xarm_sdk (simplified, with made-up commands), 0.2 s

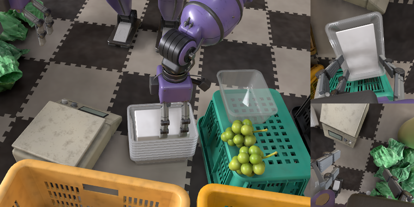R 479 -278 301, 0 0 -100, 0 -100 0, 128. L 588 173 163, 0 0 -100, -96 -28 0, 103. Camera 1205 206 871, -68 -9 -73, -16 99 4
right.set_servo_cartesian([479.2, -278.5, 300.6, 180.0, 0.0, 0.0])
right.set_gripper_position(849)
left.set_servo_cartesian([587.8, 172.6, 162.6, 179.9, 0.0, -73.8])
left.set_gripper_position(684)

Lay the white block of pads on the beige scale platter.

right.set_servo_cartesian([479.2, -278.6, 300.6, 180.0, 0.0, 0.0])
left.set_servo_cartesian([587.8, 172.6, 156.6, 179.9, 0.0, -73.8])
left.set_gripper_position(664)
